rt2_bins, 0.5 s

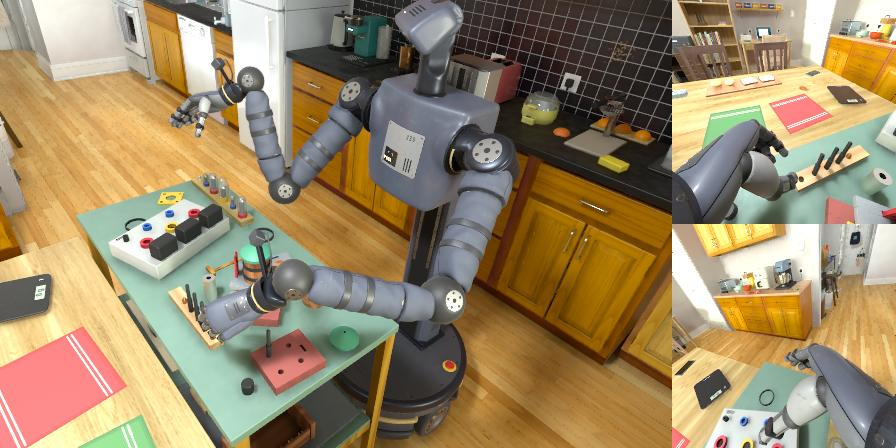R 499 -460 1040, 72 15 -68, 21 -98 0, 96, tips 15 -12 123, 21 106 124, 4 106 125, -13 107 122, -28 104 102. L 681 70 861, -2 -59 -81, -100 4 0, 14, tips 15 -26 124, 15 -67 126, 6 -43 74, -10 -40 66, -21 -39 60. Base. Camera 912 701 1547, -53 -63 -57, -79 61 6

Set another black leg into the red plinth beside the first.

0 128 128 128 128 128 128 0 128 128 128 128 128 128 128 128 128 128 128 128 128 128 128 129 97 104 123 129 119 217 128 128 128 128 128 128 128 128 128 128 128 128 128 128 128 128 128 128
